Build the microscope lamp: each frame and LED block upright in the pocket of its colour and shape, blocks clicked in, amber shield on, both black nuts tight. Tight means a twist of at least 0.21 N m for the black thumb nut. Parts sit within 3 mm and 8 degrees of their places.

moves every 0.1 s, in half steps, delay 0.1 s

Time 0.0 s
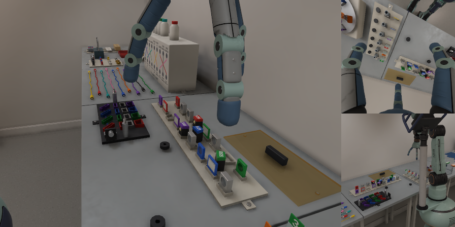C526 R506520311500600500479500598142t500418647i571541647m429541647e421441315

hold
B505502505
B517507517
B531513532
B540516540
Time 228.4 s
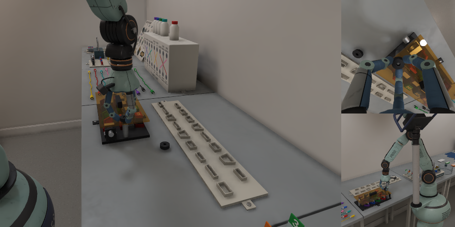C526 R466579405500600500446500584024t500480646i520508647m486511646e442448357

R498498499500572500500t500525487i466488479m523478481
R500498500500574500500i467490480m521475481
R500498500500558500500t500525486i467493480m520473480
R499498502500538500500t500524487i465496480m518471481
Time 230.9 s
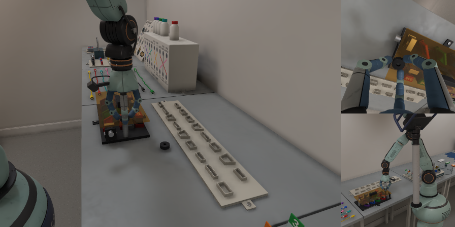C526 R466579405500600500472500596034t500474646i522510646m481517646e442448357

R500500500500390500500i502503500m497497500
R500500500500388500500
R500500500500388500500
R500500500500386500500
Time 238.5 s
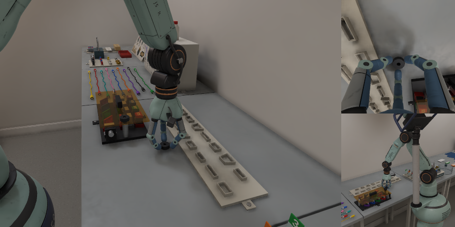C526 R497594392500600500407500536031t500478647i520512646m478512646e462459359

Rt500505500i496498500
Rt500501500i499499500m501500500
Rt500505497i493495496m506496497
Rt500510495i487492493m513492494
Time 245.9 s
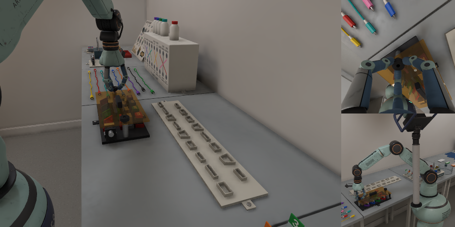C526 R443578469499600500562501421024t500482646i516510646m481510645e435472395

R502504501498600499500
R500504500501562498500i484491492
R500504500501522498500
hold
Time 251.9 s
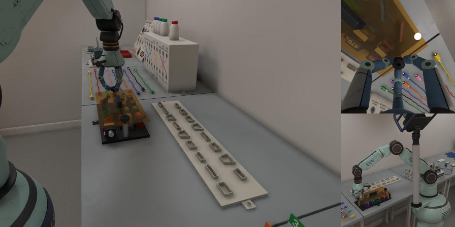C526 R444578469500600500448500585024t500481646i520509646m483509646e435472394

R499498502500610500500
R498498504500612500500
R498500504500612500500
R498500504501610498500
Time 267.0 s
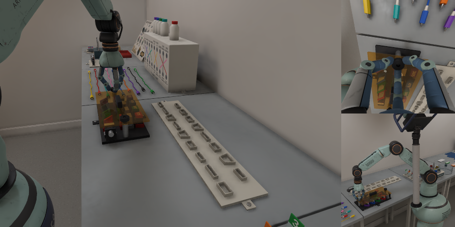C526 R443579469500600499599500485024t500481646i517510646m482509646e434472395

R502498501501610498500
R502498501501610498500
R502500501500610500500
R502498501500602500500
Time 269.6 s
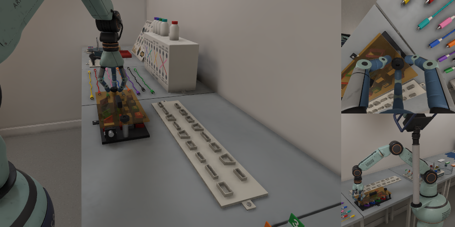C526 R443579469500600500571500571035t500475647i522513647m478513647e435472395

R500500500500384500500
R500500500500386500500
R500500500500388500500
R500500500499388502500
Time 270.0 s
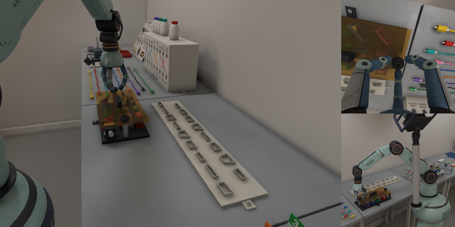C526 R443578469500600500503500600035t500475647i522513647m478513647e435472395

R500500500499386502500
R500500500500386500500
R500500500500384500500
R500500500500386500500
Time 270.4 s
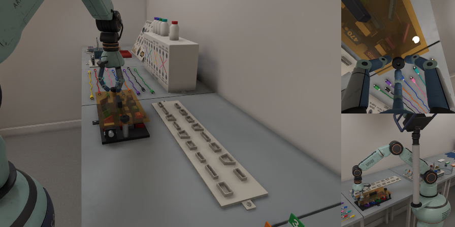C526 R444578469500600500426500568035t500475647i522513647m478513647e435472395

R500500500500386500500
R500500500500394500500
R500500500500434500500
R500500500500476500500
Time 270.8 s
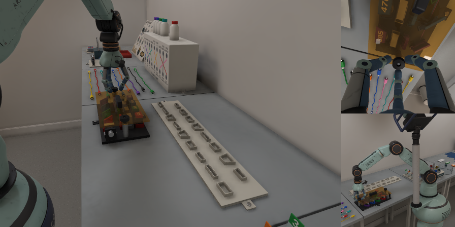C526 R443578469500600500401500485035t500475647i522513647m478513647e435472395

hold
hold
R500500500500502500500t500505500i496497500m505497499
R500500500500504500500
R500500500500510500500t500505500i496497500m505497500
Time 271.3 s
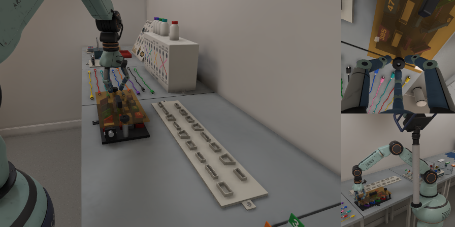C526 R443578469500600500402500480035t500475647i522513647m478513647e435472395

R500500500500522500500t500505500i500500499m504498500
R500500500500554500500t500503499i494497498m504497498
R500502500500586500500t500511495i484492492m514492492
R500502500500602500500t500514492i479489489m517489489
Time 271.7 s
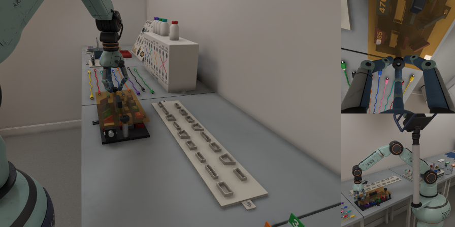C526 R443578469500600500400500502027t500480647i520511647m483511647e435472395

R500500500500604500500t500516492i478489488m519488488
R500500500500604500500t500517491i476488486m520487487
R500498500500604500500t500519490i474487484m522486485
R499498502500604500500
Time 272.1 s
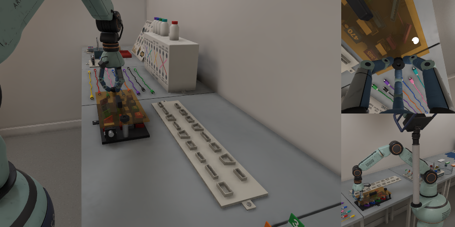C526 R444579469500600500430500572023t500481646i518509646m484510646e435472395

R499498502500604500500i474488485
R499498502501604498500m522486486
R499498502501604498500
R499498502500604500500
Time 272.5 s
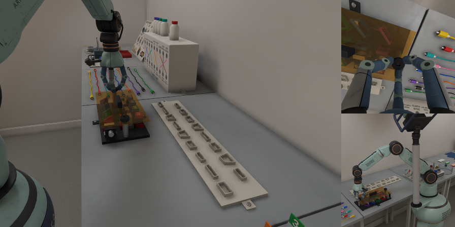C526 R444579469500600500501500600023t500481646i518509646m484510645e435472395

R501498503500604500500
R501498503500604500500
R501498503501606498500
R501498503501606498500
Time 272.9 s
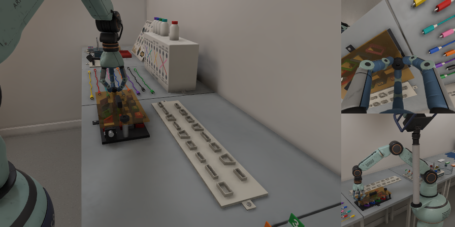C526 R443579469500600499572501570023t500480646i517509646m483509646e435472395

R501498503500604500500
R501498503500604500500
R501498503501606498500
R501498503501606498500
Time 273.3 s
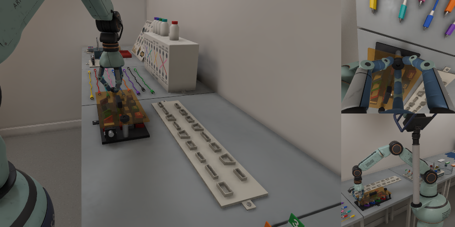C526 R443579469500600499600500499023t500481646i517509646m483509646e435473395

R501498503501606498500
R503498504501606498500i475490486m522484485
R504498502500598500500i474492486m520481485
R504498502502562501500i472494485m518479485
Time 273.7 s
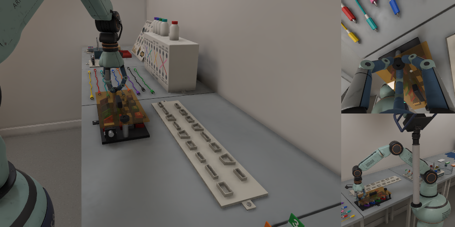C526 R443579469500600499569499428023t500481646i519506646m486514646e434472395

Ri473498487m517475485
R500498500i473501487m516473484
Ri473502487m515472484
R500500500500500500500i472503487m515471484
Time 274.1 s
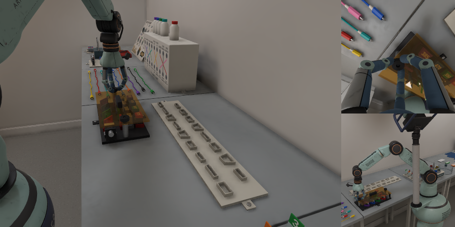C526 R443579469499600500548500412023t500481645i518503645m487516645e435472395

Rm514470484
Ri472504487m514469483
hold
Rt501519490i472505487m515469483
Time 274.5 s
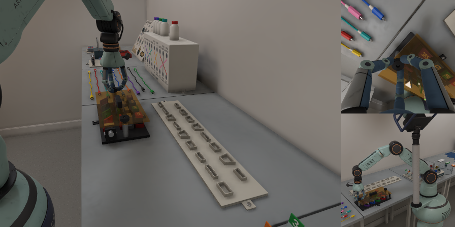C526 R444579469499600500548500412022t500481645i518504645m486515646e435472395

Rt500513493i480499491m515479488
Rt500504499i494500499m504494498
Rt500499500i501500500m499501500
Rt500497500i503502500m497501500
Rt500495500i505504500m495501500
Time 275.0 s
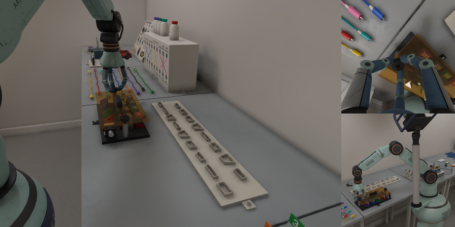C526 R444579469499600500548500412024t500480646i518504646m485516646e435472395

Rt500480500i516514500m482506500
Rt500471500i525521500m472510500
Rt500477500i520517500m477508500
Ri512510500
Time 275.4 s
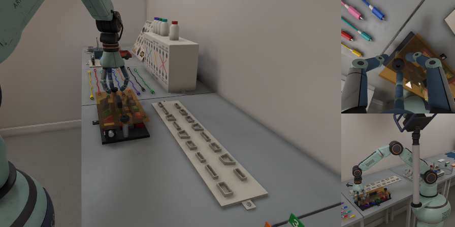C526 R443579469499600500548500412058t500462646i532515646m470521647e435472395

Rm495501500
hold
Ri500501500
hold
R500498500
hold
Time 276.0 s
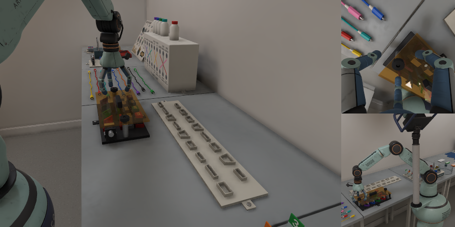C526 R443579469499600500548500412084t500450646i544525646m456525646e435472395

R500496500
R500490500
R500472500
R500454500
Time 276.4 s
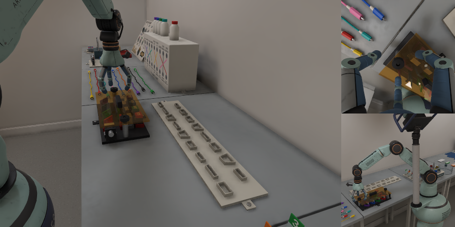C526 R443577469499600500548500412084t500450646i544525646m456525646e435472394

R500430500
R500414500
R502410501
R502416501
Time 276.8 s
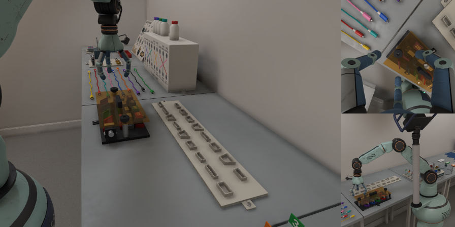C526 R443561469499600500548501412084t500450646i544525646m456525646e434467390

R500444500
R500472500
R500492500
R500498500
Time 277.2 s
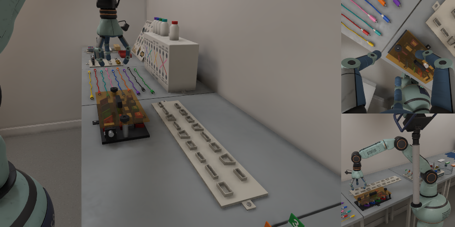C526 R444550469499600500548500412084t500450646i544525646m456525646e433463387

hold
hold
hold
hold
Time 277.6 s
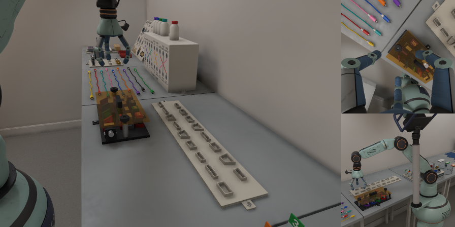C526 R444550469499600500548500412084t500450646i544525646m456525646e433463386

hold
hold
hold
hold
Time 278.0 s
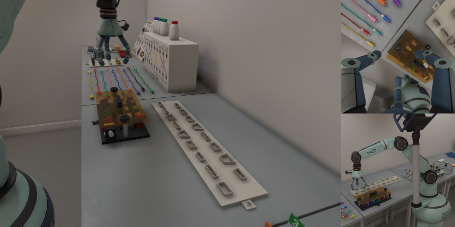C526 R444550469499600500548500412084t500450646i544525646m456525646e433463386

done
